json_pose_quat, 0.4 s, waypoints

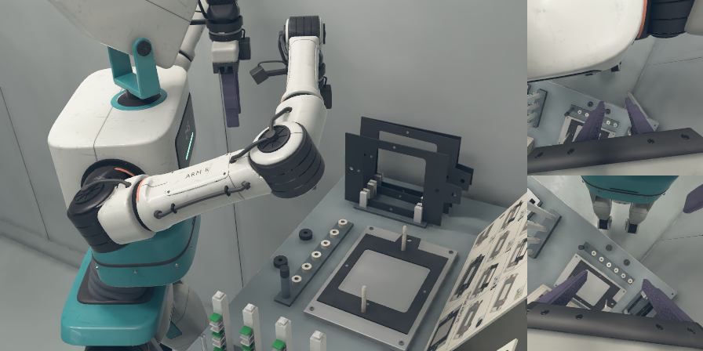R 372 6 213, 0 0 -100, 1 100 0, 128. L 225 120 269, 0 0 -100, 0 100 0, 48. Base. Camera 348 -1000 828, -5 84 -53, 100 2 -6
{"right": {"position": [0.372, 0.006, 0.213], "rotation": [0.000, -0.006, -1.000, -0.001], "gripper": 0.128}, "left": {"position": [0.225, 0.120, 0.269], "rotation": [0.001, 0.000, -1.000, 0.000], "gripper": 0.048}, "base": [0.000, 0.000, 0.000]}

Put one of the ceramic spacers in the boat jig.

{"right": {"position": [0.380, 0.009, 0.178], "rotation": [0.000, -0.249, -0.968, 0.000], "gripper": 0.076}}
